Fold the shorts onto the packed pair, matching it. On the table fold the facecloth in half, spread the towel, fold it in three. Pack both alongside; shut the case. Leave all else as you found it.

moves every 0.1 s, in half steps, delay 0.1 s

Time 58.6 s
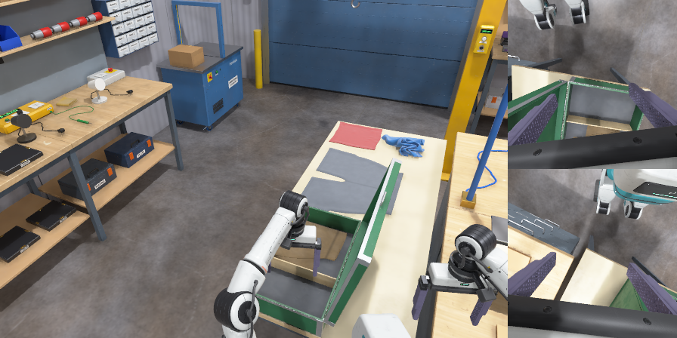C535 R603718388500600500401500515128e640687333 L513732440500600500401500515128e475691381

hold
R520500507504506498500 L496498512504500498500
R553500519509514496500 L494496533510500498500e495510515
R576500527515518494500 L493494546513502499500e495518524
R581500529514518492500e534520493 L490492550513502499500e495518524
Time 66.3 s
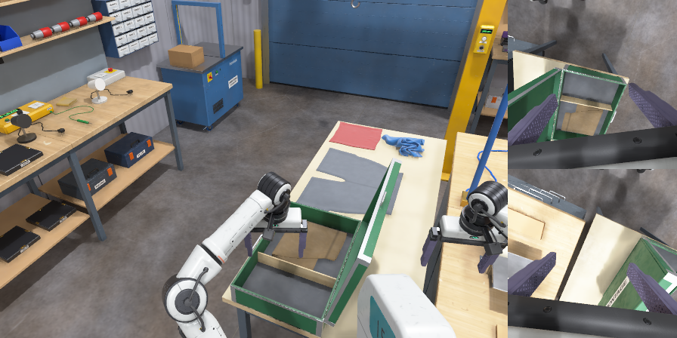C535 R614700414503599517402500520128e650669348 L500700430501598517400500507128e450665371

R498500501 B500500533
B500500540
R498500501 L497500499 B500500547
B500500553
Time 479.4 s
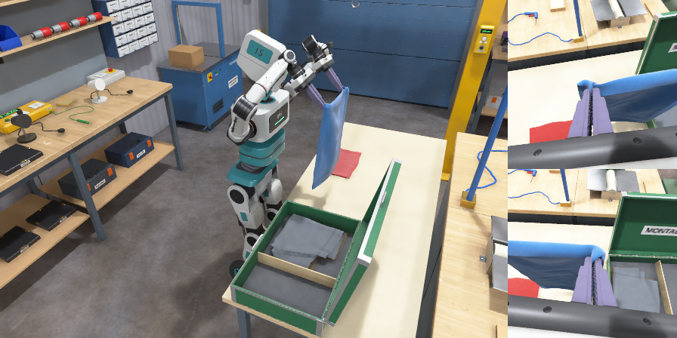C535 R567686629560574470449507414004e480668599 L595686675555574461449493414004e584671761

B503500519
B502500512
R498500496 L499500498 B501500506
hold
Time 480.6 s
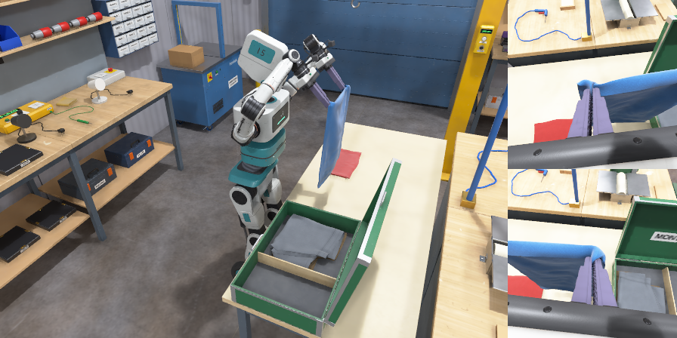C535 R572686632562574473453507412004e488669598 L598686680557574464453493412004e582671766

hold
hold
hold
hold
hold
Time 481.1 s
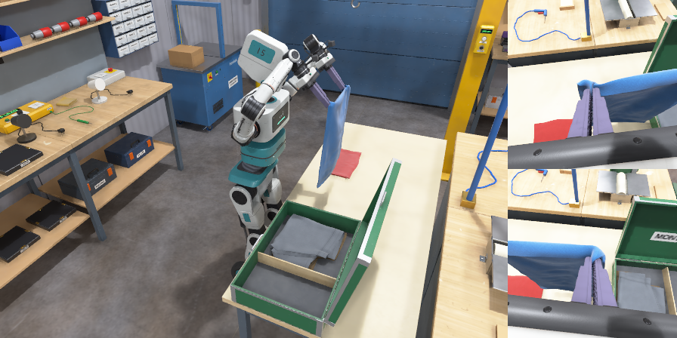C535 R572686632562574473453507412004e488669598 L598686680557574464453493412004e582672766

hold
hold
hold
hold
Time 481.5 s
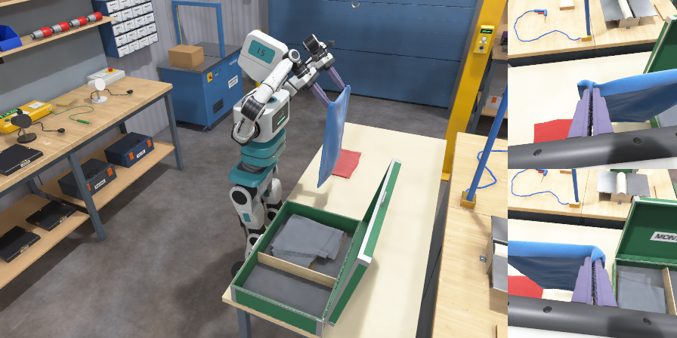C535 R572686632562574473453507412004e488669598 L598686680557574464453493412004e582672766

hold
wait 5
R488506503501500502500 L489506505501500502500
R477514507502500506500 L475514508502500506500
R472516510502500506500 L470516510504498505500
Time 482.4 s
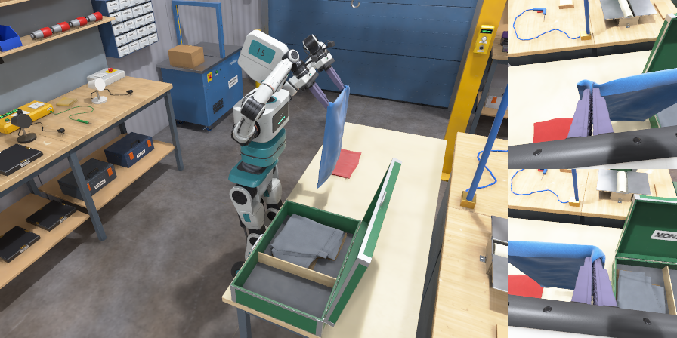C535 R571687632561575474453507412004e487669597 L596687680556575464453492412004e582672767

R472516510502498506500 L472514510504498505500
R471516508505498507500 L472516510505500507500
R473516509505500507500 L472516510503500507500
R473516509503500507500 L474516511503500507500
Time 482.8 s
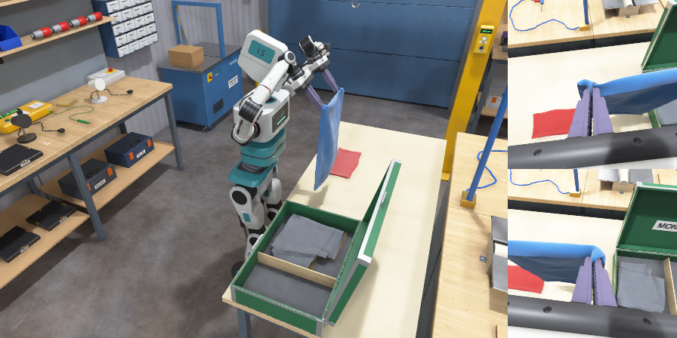C535 R564691634558578476454507412004e485670596 L589691682552578466453493412004e582671767

R472516510503498507500 L474516511503500507500
R472516510502498506500 L472514510504500505500
R473516507502500506500 L472516510504498505500
R473516509503500507500 L472516510505498507500
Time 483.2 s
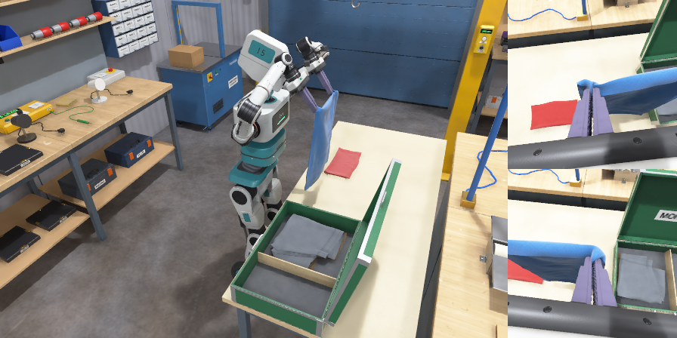C535 R558694637554581478454507412004e484670595 L584694684549581468453493412004e581671767

R472516511503500507500 L472516510503500507500
R473516509502498506500 L472514510502500506500
R473514507504498505500 L472514510502500506500
R473516509505500507500 L474516511505500507500
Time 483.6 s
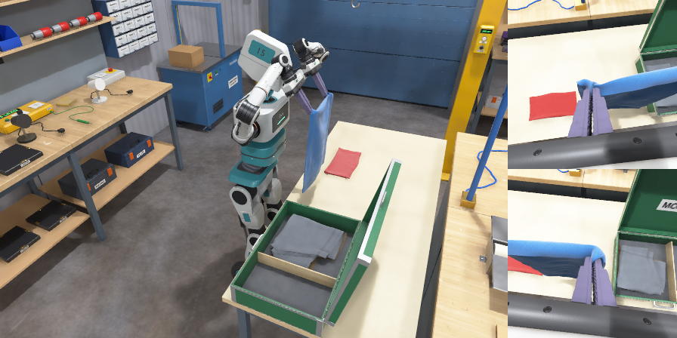C535 R553698639551584480454507411004e482671594 L577698686545584469454493412004e581671767

R475518513503500507500 L477518512505500507500
R476518514503500507500 L477518514503500507500
R477518512502498506500 L476518514503500507500
R477518512502498506500e488500498 L477518512504500505500
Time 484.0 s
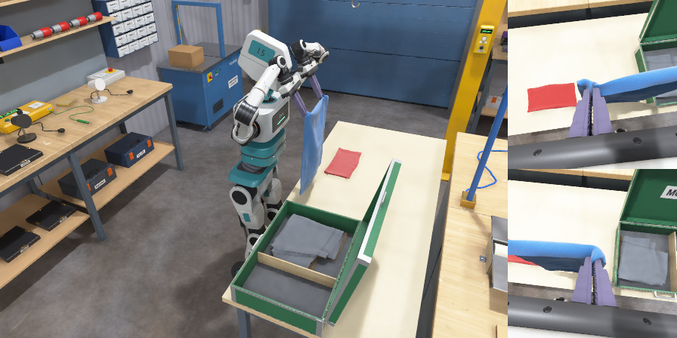C535 R547701641547587482453507412004e481671593 L572701689541587471453493412004e581671768

R476518510503500507500 L476518510504498505500
R475516513503500507500 L475518513503500507500
R475518513503498507500 L476518514503500507500
R477518512502500506500 L477518514502500506500
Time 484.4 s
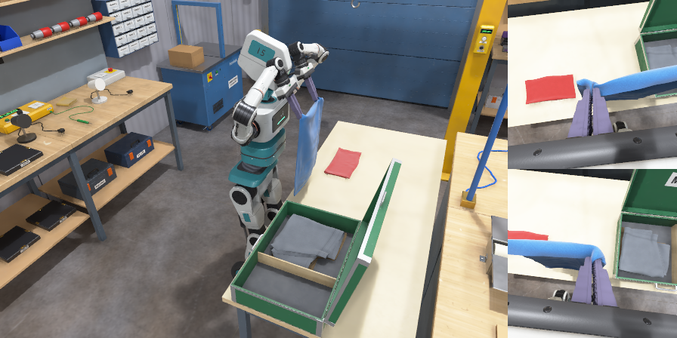C535 R542705644543589484454507412004e479671593 L567705692537589473453493412004e581671768

R477518512504500505500 L477516512504500505500e494496507
R477518512505498507500 L477516512505500507500
R477518512503498507500 L477518512503500507500
R477518512502500506500 L477518512503500507500
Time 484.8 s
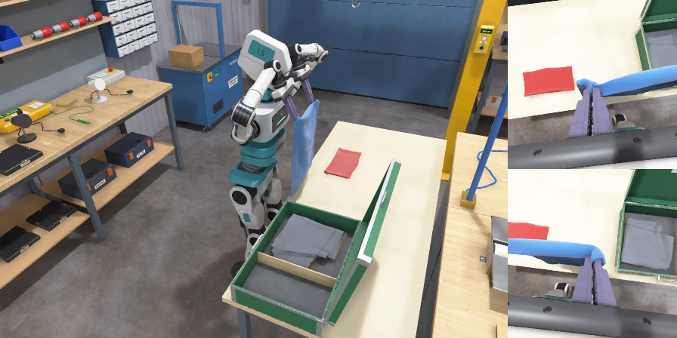C535 R537709646539591487454507412004e478672592 L561709694533591475453493412004e580671770

R477516514502500506500 L481514512
R486508508 L488508507
R496502502 L496502502501498502500
hold
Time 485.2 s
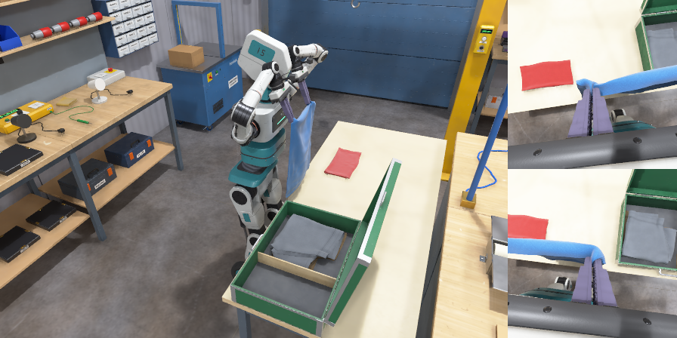C535 R533712649536592488454507412004e478672592 L558712696531592476453493412004e580671770

hold
hold
hold
hold
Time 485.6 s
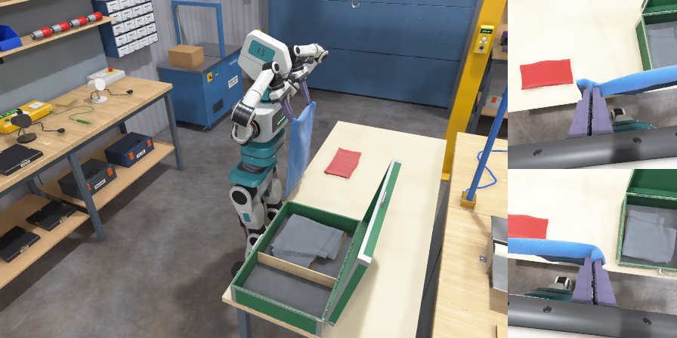C535 R533712649536592488454507412004e478672592 L558712696530592477454493412004e580671770

hold
hold
hold
hold
